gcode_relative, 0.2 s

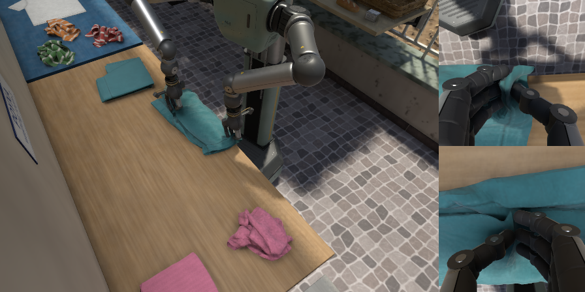R 465 -91 890, -1 1 -100, -22 -98 0, 0, tips 0 -5 142, 23 12 147, 0 10 145, -23 11 147. L 408 225 870, -6 1 -100, 39 92 -1, 5, tips 0 6 142, 23 -12 147, 0 -17 146, -23 -14 148. Base. Camera 1123 788 1898, -47 -43 -77, -67 74 -1

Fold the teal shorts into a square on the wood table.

T2 G91 G1 X0.0 Y0.0 Z0.0 A0.0 B0.0 C0.0 S20.9
T2 M100 (thumb) 0.0 28.5 8.4
T2 M100 (index) 0.0 -8.5 0.1
T2 M100 (middle) 0.0 -20.0 7.1
T2 M100 (ring) 0.0 -7.9 -1.1
